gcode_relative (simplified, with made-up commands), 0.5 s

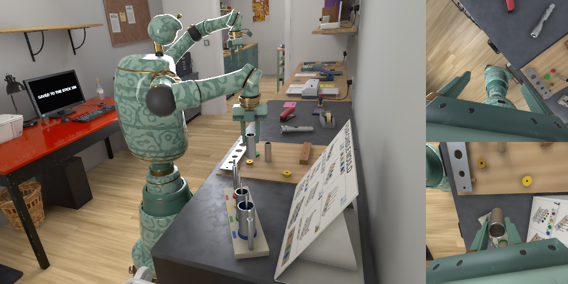R 313 -497 189, -1 0 -100, 91 -41 -1, 33. L 474 111 368, 0 0 -100, 0 -100 0, 110. Base. Camera -3 -1360 569, 19 90 -38, 97 -24 -8

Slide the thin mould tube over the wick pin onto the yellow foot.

T1 G91 G1 X-63.9 Y-89.0 Z34.9 A-0.5 B0.3 C0.1 S0.0
